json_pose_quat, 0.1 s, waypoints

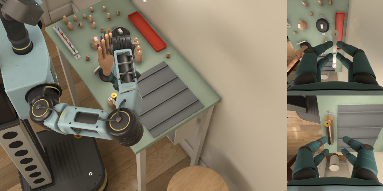R 363 -113 971, 0 0 -100, 97 24 0, 35, tips 18 -25 131, 19 26 131, -19 25 131, -19 -25 131. L 545 261 1047, 3 1 -100, 97 23 3, 7, tips 19 11 131, 19 -12 131, -19 -12 131, -19 10 131. Base. Camera 149 -933 2227, 18 50 -85, 94 -34 -1
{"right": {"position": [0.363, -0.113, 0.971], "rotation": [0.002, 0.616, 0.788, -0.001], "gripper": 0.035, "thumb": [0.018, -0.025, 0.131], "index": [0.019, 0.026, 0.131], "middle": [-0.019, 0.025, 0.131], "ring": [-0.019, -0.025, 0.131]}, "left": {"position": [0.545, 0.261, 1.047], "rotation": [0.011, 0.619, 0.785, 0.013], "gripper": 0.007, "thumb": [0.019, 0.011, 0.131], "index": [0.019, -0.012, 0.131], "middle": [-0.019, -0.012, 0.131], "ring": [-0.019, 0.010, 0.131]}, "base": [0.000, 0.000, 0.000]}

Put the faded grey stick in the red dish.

{"right": {"position": [0.363, -0.112, 0.971], "rotation": [0.002, 0.619, 0.785, -0.002], "ring": [-0.019, -0.024, 0.130]}, "left": {"position": [0.572, 0.270, 0.935], "rotation": [0.026, 0.616, 0.786, 0.036], "gripper": 0.000, "thumb": [0.019, 0.008, 0.129], "index": [0.019, -0.008, 0.129], "middle": [-0.019, -0.007, 0.129], "ring": [-0.019, 0.004, 0.129]}, "base": [0.000, 0.001, 0.000]}
